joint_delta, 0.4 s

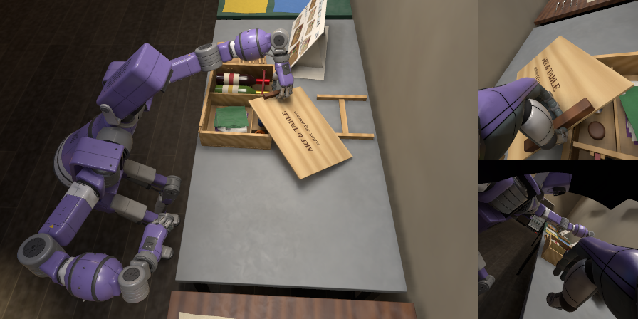R joints 106 109 -66 101 162 -93 -86, 304 -374 181, 4 47 -88, 8 88 47, 30, tips 15 24 124, 21 69 126, 4 69 125, -13 69 122. L joints 126 34 -64 34 96 -97 -49, 637 302 123, -24 4 -97, -56 81 17, 19, tips 16 -32 122, 21 -66 124, 4 -67 124, -12 -67 122. Torso joints 296. Base. Camera 627 -769 1202, -9 56 -83, 99 9 -4

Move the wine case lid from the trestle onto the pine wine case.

R500500500500500500500501t500500500i500500500m500500500r500500500 L498500499503499500501481t502481494i500513497m501509499r500508499 B500500500
